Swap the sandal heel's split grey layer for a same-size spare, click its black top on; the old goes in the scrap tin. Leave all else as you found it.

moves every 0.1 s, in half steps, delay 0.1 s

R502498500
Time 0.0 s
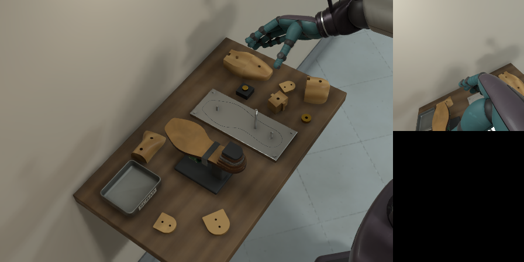C553 R529708463427548452455519587096t515488623i521606624m504606625r487607622l472604602e606640390

Rm500498500
Ri498500500m500481499r500489501l500498501
R502500498i496500500m500456485r500458494l502476507
Ri495500500m502444462r502436467l506446496
Ri496500500m502457456r503447447l507438468
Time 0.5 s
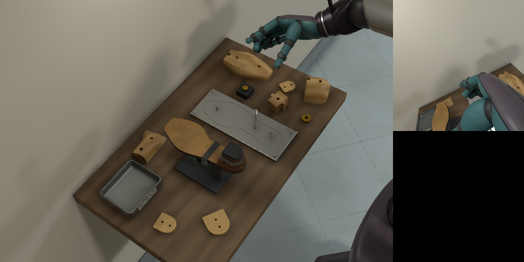C553 R529708463427548451455520587087t515488623i518605624m504574619r487580621l473591608e606640390

Rm502480467r502475452l504460454
Rm501495486
Rm500499493l501500485
Rt500501501i500498501m500500495r500500498l501500494
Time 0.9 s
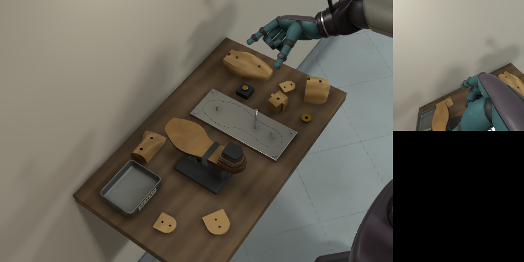C553 R529708463427548451455520587072t515488623i515605624m506543579r490540568l478539564e606640390

R498502492508492498500t500512501i500484501l501500496
R491508482522482495500
R485514473534472492500t500514501i500488500
R480520467540466490500
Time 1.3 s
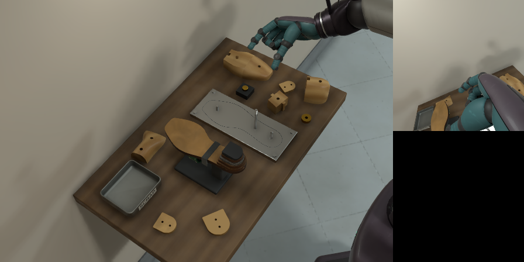C553 R528709462430552451451515586053t515498626i515590625m506543574r490540567l479539560e606640390

R480522463544462490500t500502499
R480522461546460490500t500503501i500491501m500500499r500500498l500500499
R480522461546458492500t500501500i499500500m500500501r500500499l501500500
R480520461546458492500l501500500
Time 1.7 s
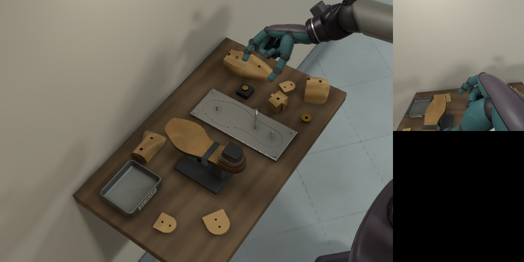C553 R525713456444567452434499575046t515504625i515585626m506543574r490540566l479539559e606640390

R482522461546460494500i500505500m500500501r500500501
R482522461546460494500i500502500
R482522461546458496500
R482520461546458496500
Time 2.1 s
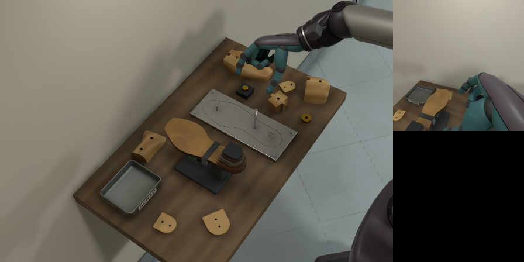C553 R522717450457580459419485557047t515504625i515589626m506543575r490540566l479539560e605640390

R484522461546458496500
R484522461546458496500
R484522461544458496500
R484522463544456498500
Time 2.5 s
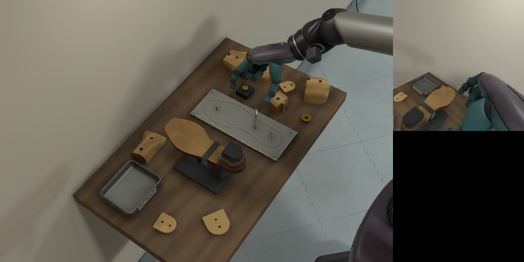C553 R520721445467590472408476531047t515504625i515589625m506543575r490540566l479539560e605640389

R484520461544456500500
R486520463544456500500
R486520463544456500500
R486522463544456500500
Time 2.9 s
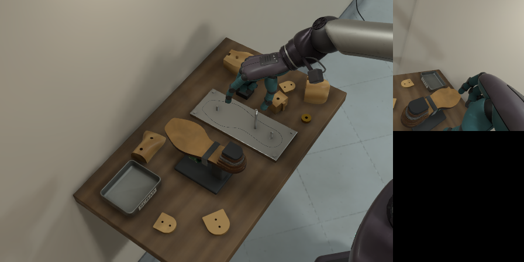C553 R517725439472595487404472502047t515504625i515589625m506543575r490540566l479539560e605640389

R486522463542456502500
R488522462542456502500
R488522462542456502500
R488522462542456504500
